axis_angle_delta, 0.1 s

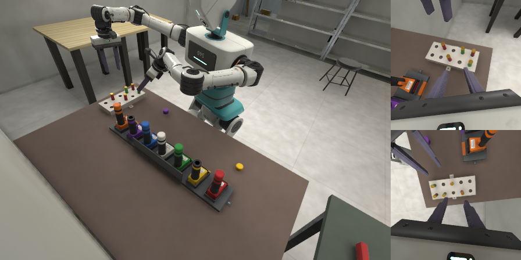R 480 -320 222, 0 0 -100, 100 -3 0, 51. L 373 -219 132, 37 -46 -81, -78 -62 0, 50. Base. Camera 779 674 747, -50 -51 -70, -77 63 9

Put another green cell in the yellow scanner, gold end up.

right position: 0.0 0.0 0.0; rotation: 1.00 -0.05 -0.02 0.1
left position: -1.1 -5.1 -1.6; rotation: -0.42 -0.29 -0.86 7.2
